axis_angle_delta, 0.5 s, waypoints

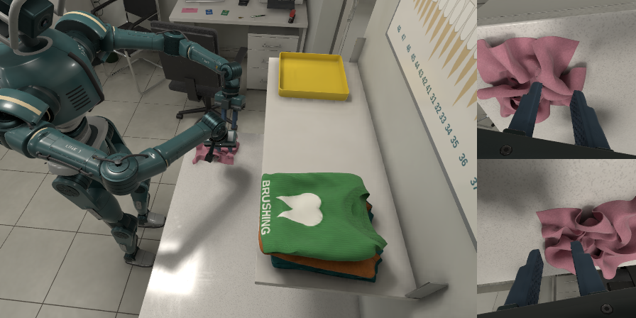R 562 -27 1004, 9 34 -93, -100 5 -8, 32. L 566 105 1004, -3 -33 -94, 94 -33 9, 33. Base. Camera 663 -710 1813, -5 62 -78, 100 7 0

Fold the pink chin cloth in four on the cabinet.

right position: 0.5 0.3 -3.9; rotation: 0.01 1.00 -0.08 5.5
left position: 0.5 0.1 -4.0; rotation: 0.26 0.91 -0.33 5.9
base: 0.0 0.0 0.0
